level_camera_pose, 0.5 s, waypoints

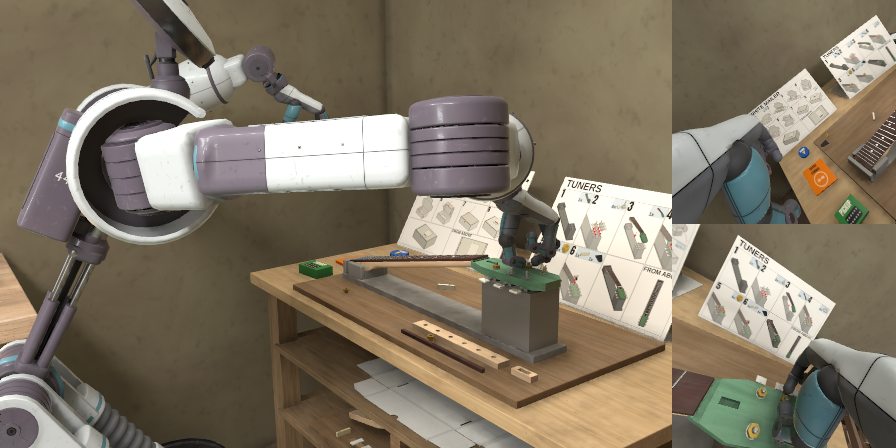R 358 399 1279, -1 100 -2, 95 1 31, 4, tips 25 41 133, 27 75 135, 9 54 80. L -83 215 1880, 1 100 0, -94 1 -35, 42, tips 22 -16 147, 21 -101 148, 9 -55 93. Base. Camera 566, -1 23 97, 100 4 0
R590600570499600498595501531004t500500500i500500500m500500500 L479554720501600500406501465042t500500500i500500500m500500500 B500500500

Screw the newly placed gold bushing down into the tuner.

R590600570500600499551501586004t499500500i499500500m500500509 Lt499499500m500500499
